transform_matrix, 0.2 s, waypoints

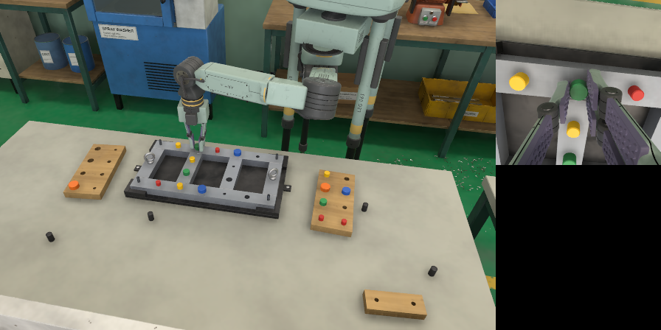R 597 -259 63, 0 0 -100, -39 92 0, 18. Base. Camera 1380 324 806, -67 -34 -66, -46 89 1
matrix: -0.921 -0.391 -0.001 0.597 -0.391 0.921 0.001 -0.259 0.000 0.001 -1.000 0.063; gripper: 0.018
base: 0.000 0.000 0.000

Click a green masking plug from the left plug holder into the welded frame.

matrix: -0.920 -0.391 0.001 0.597 -0.391 0.920 0.000 -0.259 -0.001 0.000 -1.000 0.055; gripper: 0.000
